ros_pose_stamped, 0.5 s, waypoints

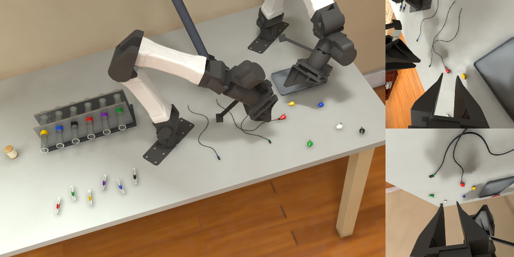R 318 -105 89, 44 52 -73, -76 65 0, 30. L 308 43 97, -20 -59 -78, -5 80 -60, 30. Camera 829 -808 1126, -50 40 -77, 76 62 -17
right_pose: {position: {x: 0.3181, y: -0.1047, z: 0.0890}, orientation: {x: -0.391, y: 0.843, z: 0.156, w: 0.334}}
right_gripper: {position: 0.0299}
left_pose: {position: {x: 0.3077, y: 0.0426, z: 0.0972}, orientation: {x: -0.006, y: -0.943, z: 0.316, w: 0.104}}
left_gripper: {position: 0.0298}

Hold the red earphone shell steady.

finished: true
